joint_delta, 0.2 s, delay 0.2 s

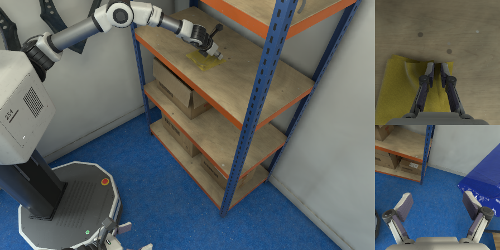R joints 138 43 112 86 -26 -1, 598 -322 934, 63 57 -52, 76 -57 30, 96. L joints 119 19 55 130 34 62, 784 538 974, 46 47 -76, 71 -70 0, 14. Torso joints 602. Camera 761 -547 1763, -7 63 -78, 99 12 1

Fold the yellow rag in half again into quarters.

R500500500500500499500 L492491477524513481522
